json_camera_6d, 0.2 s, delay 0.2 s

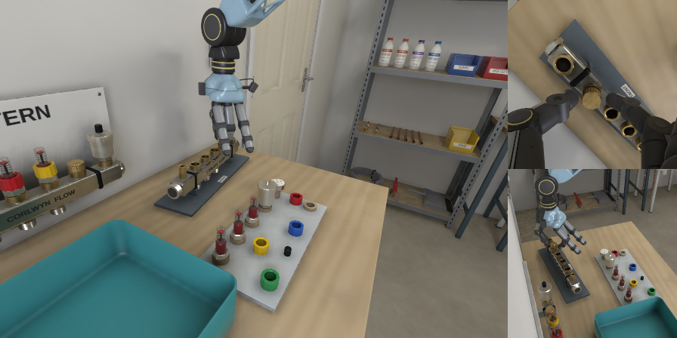R -91 -93 776, -7 89 46, 42 44 -79, 37, tips 0 -31 176, 30 124 158, 0 29 178, -30 122 160. Camera 378, 7 -89 -45
{"arm": {"position": [-0.091, -0.093, 0.776], "rotation": [0.904, -0.139, 0.403, 0.421, 0.441, -0.793], "gripper": 0.037, "thumb": [0.000, -0.031, 0.176], "index": [0.030, 0.124, 0.158], "middle": [0.000, 0.029, 0.178], "ring": [-0.030, 0.122, 0.160]}}

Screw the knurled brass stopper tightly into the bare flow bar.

{"arm": {"position": [-0.091, -0.093, 0.776], "rotation": [0.906, -0.136, 0.400, 0.417, 0.442, -0.794], "gripper": 0.025, "thumb": [0.000, -0.025, 0.176], "index": [0.030, 0.125, 0.157], "middle": [0.000, 0.023, 0.178], "ring": [-0.030, 0.125, 0.157]}}
